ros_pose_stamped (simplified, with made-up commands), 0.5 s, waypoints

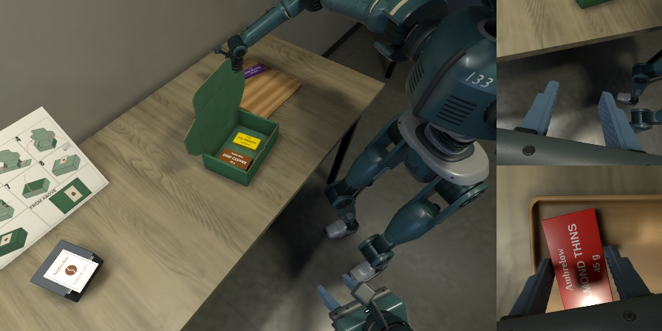R 452 -617 20, 18 -20 -96, -74 -67 0, 57. L 534 273 249, 2 -73 -68, -100 -1 -1, 45. Base. Camera 734 352 863, -20 -54 -81, -93 37 -2
right_pose: {position: {x: 0.4518, y: -0.6171, z: 0.0201}, orientation: {x: 0.905, y: -0.404, z: 0.122, w: 0.055}}
right_gripper: {position: 0.0566}
left_pose: {position: {x: 0.5342, y: 0.2731, z: 0.2487}, orientation: {x: 0.650, y: -0.647, z: 0.287, w: 0.275}}
left_gripper: {position: 0.0449}
base: {forward: 0.0000, left: 0.0000, turn_left: 0.000}

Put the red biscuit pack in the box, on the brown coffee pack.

right_pose: {position: {x: 0.4517, y: -0.6171, z: 0.0201}, orientation: {x: 0.905, y: -0.403, z: 0.121, w: 0.055}}
right_gripper: {position: 0.0485}
left_pose: {position: {x: 0.5342, y: 0.2731, z: 0.2485}, orientation: {x: 0.650, y: -0.647, z: 0.287, w: 0.275}}
base: {forward: 0.0000, left: -0.0001, turn_left: 0.000}
